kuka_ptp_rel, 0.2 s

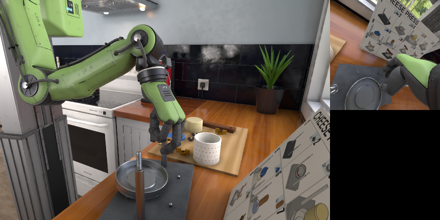R joints 18 15 100 -102 29, 502 -284 168, -27 7 -96, 80 -53 -27, 24, tips 14 28 123, 25 64 125, 6 68 126, -10 40 64. Torso joints 940. Base. Camera 587 -691 373, -17 94 -29, 98 18 1

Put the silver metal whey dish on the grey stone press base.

PTP_REL {A1 -1.56, A2 -0.29, A3 -5.27, A4 7.29, A5 -0.04}
GRIP(28.8)
SET_index({index_x -1.7, index_y 0.4, index_z 0.6})
